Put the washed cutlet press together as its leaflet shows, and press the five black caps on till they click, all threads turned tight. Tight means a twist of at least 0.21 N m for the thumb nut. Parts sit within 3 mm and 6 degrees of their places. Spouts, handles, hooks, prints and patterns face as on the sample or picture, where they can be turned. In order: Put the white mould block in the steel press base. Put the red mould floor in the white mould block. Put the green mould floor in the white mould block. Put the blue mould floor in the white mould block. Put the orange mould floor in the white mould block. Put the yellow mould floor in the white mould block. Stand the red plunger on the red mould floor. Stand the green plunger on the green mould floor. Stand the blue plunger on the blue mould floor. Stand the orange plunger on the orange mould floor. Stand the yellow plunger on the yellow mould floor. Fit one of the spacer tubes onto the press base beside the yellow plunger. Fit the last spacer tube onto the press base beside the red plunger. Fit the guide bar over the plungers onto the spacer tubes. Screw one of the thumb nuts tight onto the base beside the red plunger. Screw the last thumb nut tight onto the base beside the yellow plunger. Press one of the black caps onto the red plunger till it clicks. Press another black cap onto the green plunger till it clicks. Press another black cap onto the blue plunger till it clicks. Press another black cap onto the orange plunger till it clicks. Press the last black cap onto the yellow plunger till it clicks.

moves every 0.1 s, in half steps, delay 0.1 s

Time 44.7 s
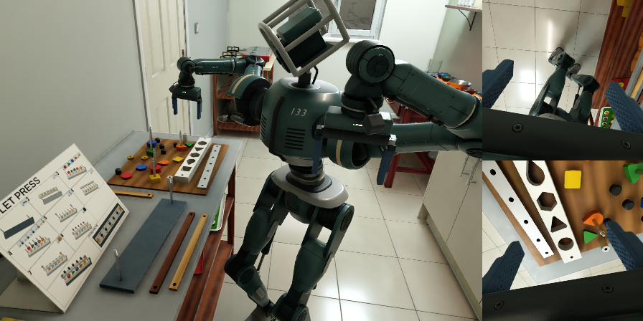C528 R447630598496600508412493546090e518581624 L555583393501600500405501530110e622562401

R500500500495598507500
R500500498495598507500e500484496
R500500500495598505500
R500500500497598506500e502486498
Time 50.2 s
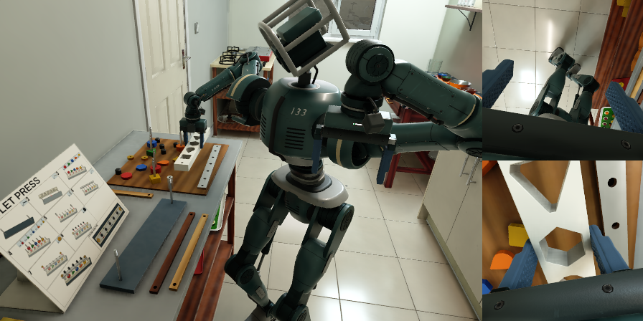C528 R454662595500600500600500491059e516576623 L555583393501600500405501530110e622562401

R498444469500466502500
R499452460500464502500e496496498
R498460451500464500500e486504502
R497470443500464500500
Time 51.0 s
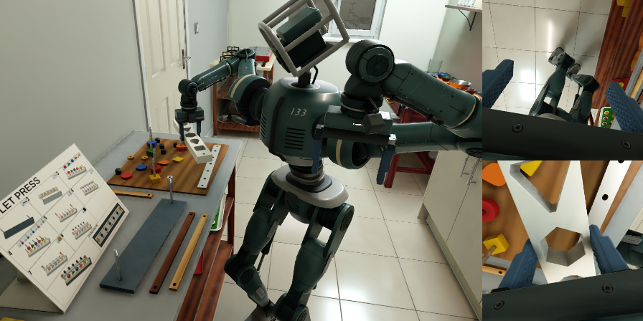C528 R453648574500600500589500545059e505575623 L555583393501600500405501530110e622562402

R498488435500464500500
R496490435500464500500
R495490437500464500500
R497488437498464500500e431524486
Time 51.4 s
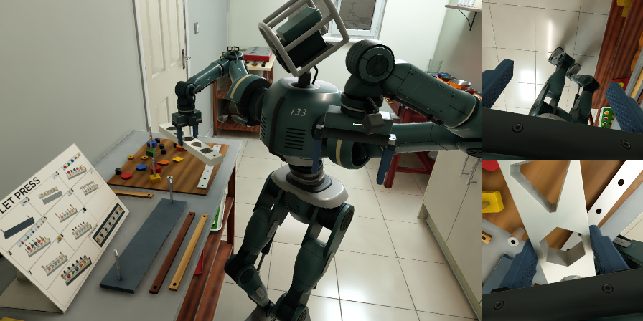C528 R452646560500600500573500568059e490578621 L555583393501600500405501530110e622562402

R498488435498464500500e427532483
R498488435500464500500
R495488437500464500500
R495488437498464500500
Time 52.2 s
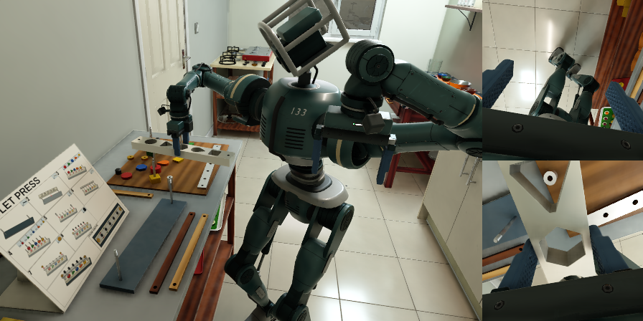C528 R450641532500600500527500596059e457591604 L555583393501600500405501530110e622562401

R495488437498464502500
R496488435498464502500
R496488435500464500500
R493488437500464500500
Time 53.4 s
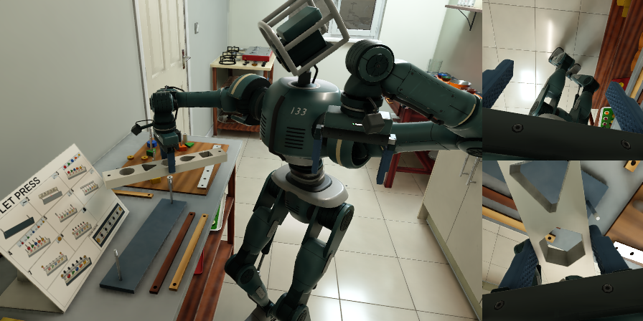C528 R445636490500600501446500584059e433601559 L555583393501600500405501530110e622561401

R487488438500466500500e491478441
R481486439500466500500e495482441
R479488441498464502500e498482449
R475490443498464502500e500474452
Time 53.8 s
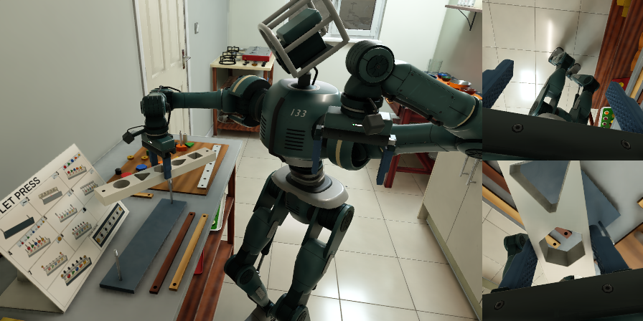C528 R441633477501600501425500566059e432597547 L555583393501600500405500530110e622562402

R474494445498466502500e502480452
R476512449498466500500
R481532459500464500500
R487550474500464500500
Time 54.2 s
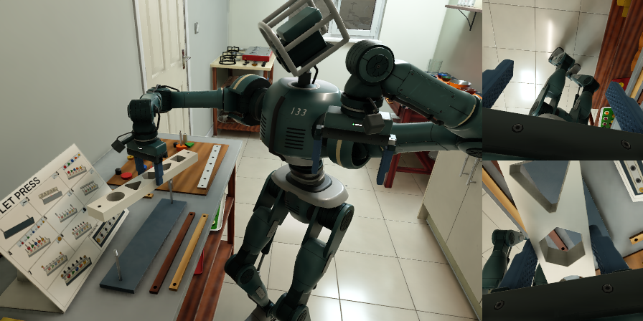C528 R436635465500600500410500543059e433595537 L555583393501600500405501530110e622562401

R493556487498466502500
R498552496498474500500
R500540498500484500500
R500522500
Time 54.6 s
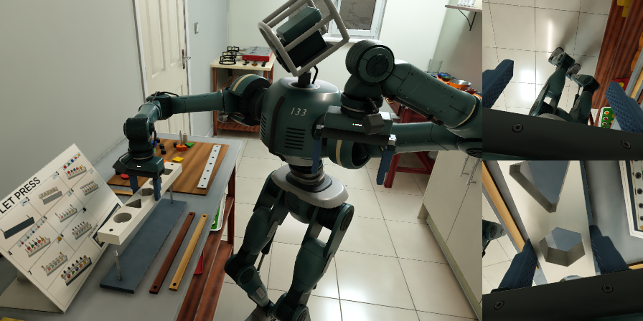C528 R435647462500600500402500521059e433600536 L555583393501600500405501530110e622562401

hold
hold
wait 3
R502496500
hold
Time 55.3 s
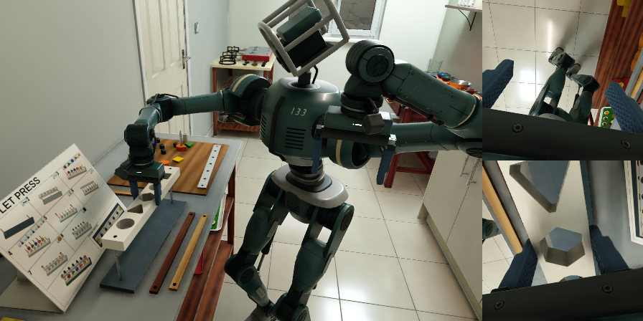C528 R435649462500600500402500520059e433601537 L555583393501600500405501530110e622562401

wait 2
R500500502
R496502502
R494506501502500500500
R494506501
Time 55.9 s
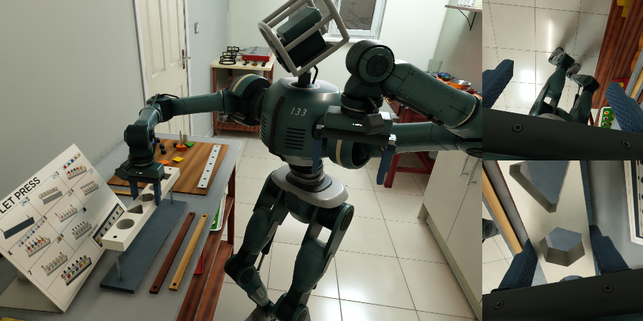C528 R434650463500600501402500520059e433601537 L555583393501600500405501530110e622562401

R496506502
R498506502502502500500
R498508502
R500508500
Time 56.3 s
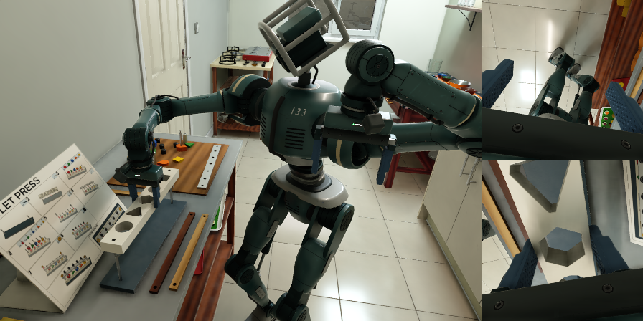C528 R433652463500600502402500520059e433602536 L555583393501600500405501530110e622562401

R500508500
R500508500
R500508500
R500508500
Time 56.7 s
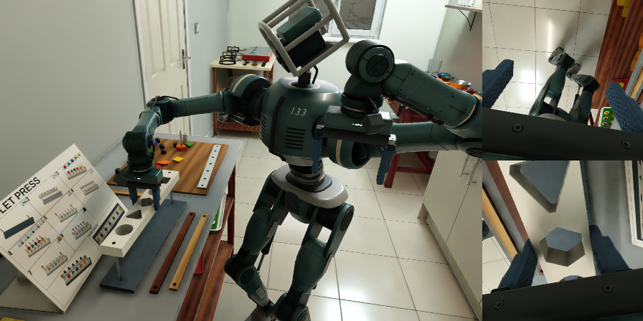C528 R433654463500600502402500520059e434603536 L555583393501600500405501530110e622562401

R502508500
R502506500
R500506500
R500508500
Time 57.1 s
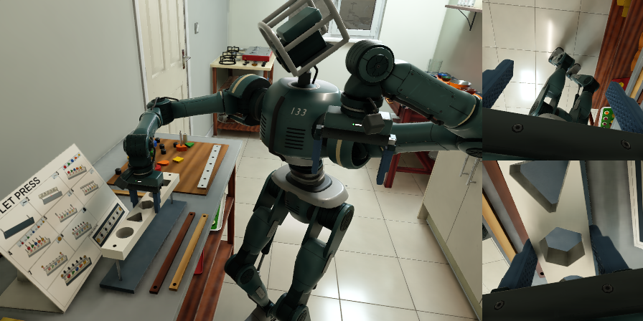C528 R433657463500600502402500520059e434604536 L555583393501600500405501530110e622562401

R500506500
hold
hold
hold
R502518500
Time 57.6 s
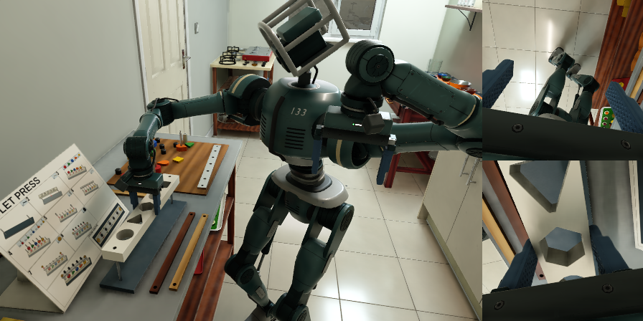C528 R433658463500600502402500520059e434605536 L555583393501600500405501530110e622562401

R502540500
R500556500
R500560500
R500560502
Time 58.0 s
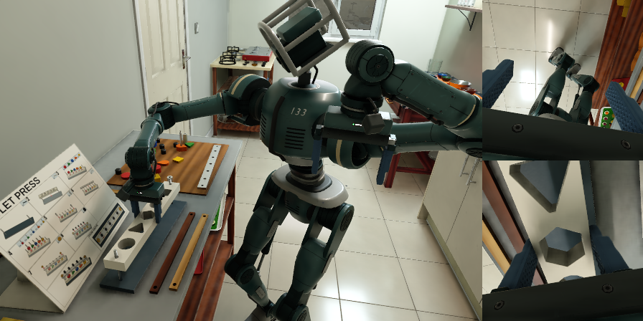C528 R433669463500600502402500520059e435610536 L555583393501600500405501530110e622562401

R500552502
R500536500
R502524498500500500510
R502510500500500500508
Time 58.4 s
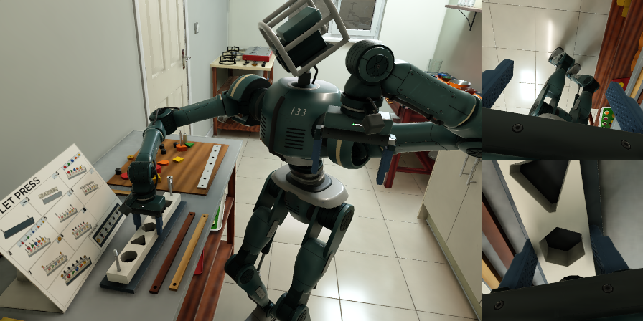C528 R433679463500600502402500520060e436614536 L555583393501600500405501530110e622562401

hold
hold
hold
hold
R498482502
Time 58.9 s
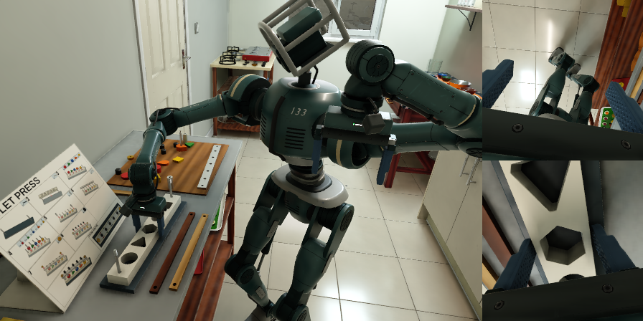C528 R433679463500600502402500520067e436614536 L556583393501600500405501530110e622562401

R497462506500498500500
R487444523500496500500
R476438546500494500492
R466448568498494500500
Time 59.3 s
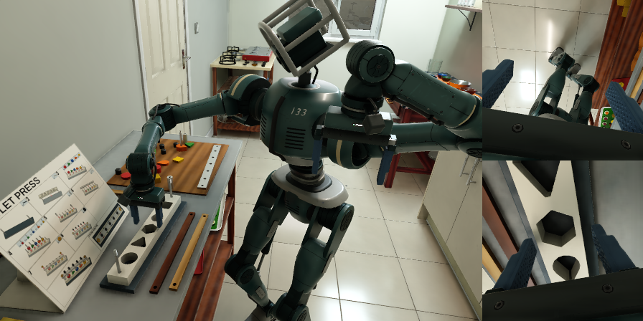C528 R430668468500600502402499518062e434609541 L556583393501600500405500530110e622562401

R460464584498494500500
R455480591500494500500
R455488591500492500500
R455494591500492500500
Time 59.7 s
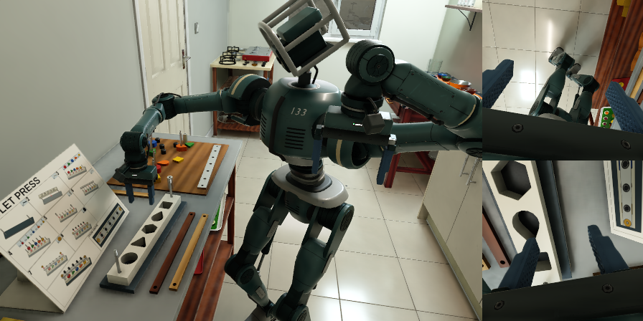C528 R421662487500600501401500513059e434605560 L555583393501600500405500530110e622562401

R455498591500492500500
R453500591502494500500
R453498591500494500500
R455498591500494500500
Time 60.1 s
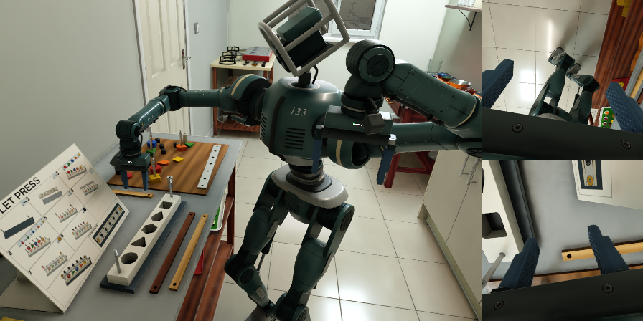C528 R411662507500600500400500507059e438602577 L555583393501600500405500530110e622562401

R455500593500494500500
R453500593500492500500
R453500591500492500500
R453502591500494500500
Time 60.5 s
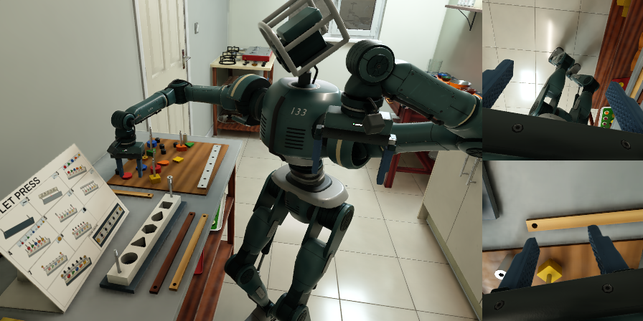C528 R401662528500600500400500502059e444599588 L556583393501600500405500530110e622562401

R455506591500494500500
R455512591500492502500
R455522589500492502500
R460536578500494500500
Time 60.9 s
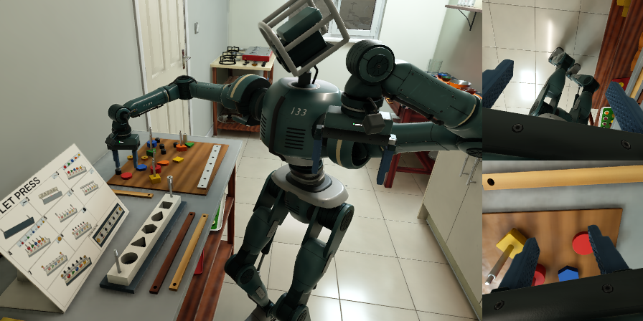C528 R392664548500600500400500496059e448598595 L556583393500600500405500530110e622562401

R468550563502494500500
R481550538
R494540515500498500500
R500522504
